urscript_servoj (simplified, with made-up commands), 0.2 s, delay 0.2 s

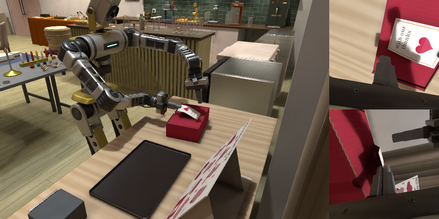R joints 54 9 -106 91 144 84 -163, 490 52 896, 99 14 -7, 7 1 100, 0. L joints 82 20 -87 69 71 -81 -31, 585 106 934, 24 4 -97, -96 -14 -24, 0. Torso joints 437. Base. Camera 977 -966 1445, -44 78 -45, 87 49 0
right: servoj([0.9374, 0.1558, -1.8518, 1.5925, 2.5216, 1.4738, -2.8395])
right: rq_move(255)
left: servoj([1.4267, 0.3451, -1.5133, 1.2118, 1.2318, -1.4071, -0.5431])
left: rq_move(255)
set_torso([0.437])
set_base([0.000, 0.000, 0.0000])

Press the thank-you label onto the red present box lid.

right: servoj([0.9244, 0.1535, -1.8536, 1.5795, 2.5549, 1.4564, -2.8359])
left: servoj([1.3660, 0.2230, -1.5347, 1.0892, 1.1843, -1.3472, -0.5235])
set_base([0.000, 0.000, 0.0001])
